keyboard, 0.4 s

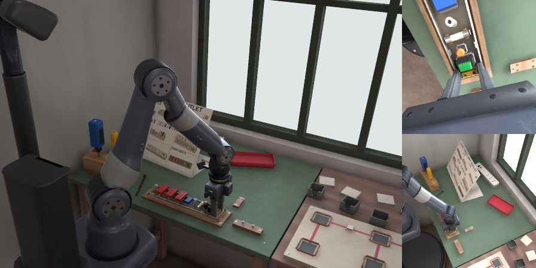R 78 846 1122, -1 100 0, 49 0 87, 35. Base. Camera 882, 1 45 89, 100 -3 0

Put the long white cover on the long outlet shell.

> r9 x1
